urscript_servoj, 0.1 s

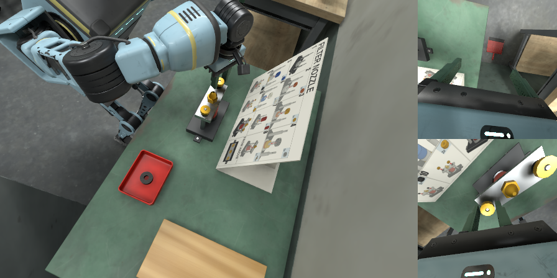R joints 152 17 -100 79 -65 93 84, 559 -67 138, 0 1 -100, -40 -92 -1, 35. L joints 159 43 -95 99 -63 104 -122, 487 221 197, 0 0 -100, 0 100 0, 110. Torso joints 262. Base. Camera 674 -513 650, -10 43 -90, 90 43 10
servoj([2.6520, 0.2959, -1.7436, 1.3737, -1.1313, 1.6195, 1.4603]) # right
rq_move(174) # right
servoj([2.7743, 0.7556, -1.6531, 1.7353, -1.0991, 1.8078, -2.1209]) # left
rq_move(0) # left
set_torso([0.262])
set_base([0.000, 0.000, 0.0000])

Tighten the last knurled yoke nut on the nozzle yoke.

servoj([2.6209, 0.2965, -1.6969, 1.3666, -1.1650, 1.6534, 0.9991]) # right
servoj([2.7744, 0.7553, -1.6530, 1.7342, -1.0990, 1.8083, -2.1215]) # left
set_base([0.000, 0.000, 0.0001])
